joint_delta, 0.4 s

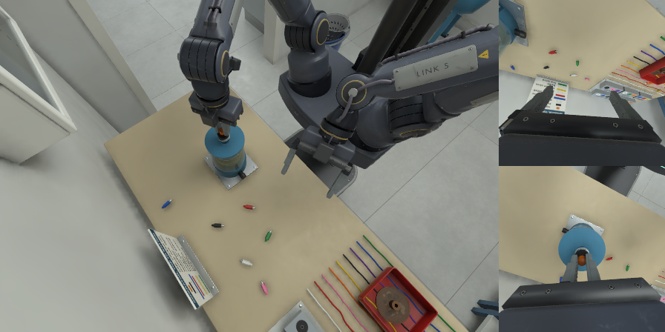R joints -11 33 20 82 -28 79 10, 481 -77 220, 0 0 -100, -47 88 0, 15. L joints -38 5 -5 131 -69 50 98, 402 165 206, 60 23 -77, -36 93 -1, 110. Torso joints 515. Base. Camera 619 238 746, -22 -33 -92, -79 62 -3

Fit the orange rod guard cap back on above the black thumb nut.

R500500500500500500500517 L500500500500500500500500 B500500500
